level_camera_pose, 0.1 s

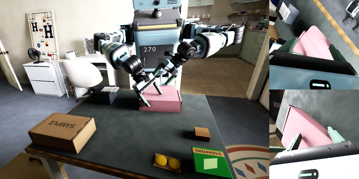R 79 344 604, 49 86 -9, -73 35 -59, 90. L 128 293 723, -61 79 10, 76 53 37, 110. Base. Camera 419, -3 43 90, 100 6 0
R520586401549586491427535441090 L532573431439579510576553537110 B500500500

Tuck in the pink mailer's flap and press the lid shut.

R520587401549587491427534441090 L531580429440579510576553538110
